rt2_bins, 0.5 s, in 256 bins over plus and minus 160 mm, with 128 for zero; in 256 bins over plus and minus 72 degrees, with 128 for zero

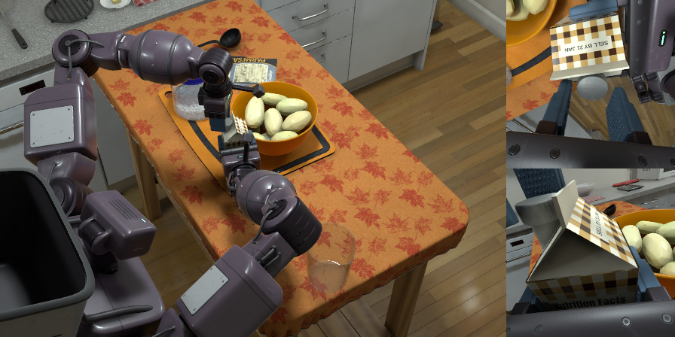R 634 293 1065, 32 95 0, 95 -32 1, 69. L 601 306 1147, 0 1 -100, -64 -77 0, 42. Camera 82 -826 2329, 32 59 -74, 86 -50 -3

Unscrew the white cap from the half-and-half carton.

0 128 128 128 128 128 128 95 128 128 128 128 128 128 204
